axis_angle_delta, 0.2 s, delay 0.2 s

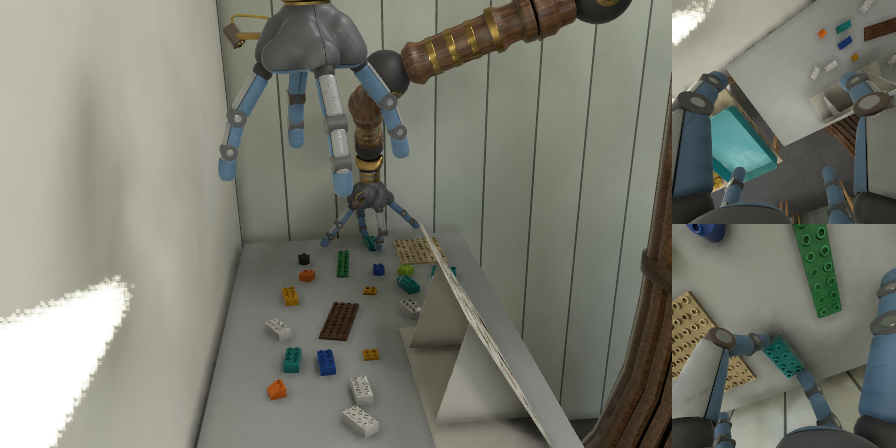R 396 -753 25, 0 0 -100, 9 -100 0, 64, tips 0 -41 179, 146 0 157, 0 43 179, -146 0 158. L 773 151 551, 0 0 -100, 0 -100 0, 195, tips 0 110 179, 110 0 179, 0 -110 179, -110 0 179. Camera 964 912 769, -25 -90 -37, -96 28 -5

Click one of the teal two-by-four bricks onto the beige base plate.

right position: 0.0 0.0 0.3; gripper: 4.4; thumb: 0.0 2.1 -0.9; index: -0.7 0.0 0.6; middle: 0.0 -2.9 -1.2; ring: 0.7 0.0 0.6
left position: 0.0 0.0 0.0; rotation: -1.00 0.01 -0.03 0.1
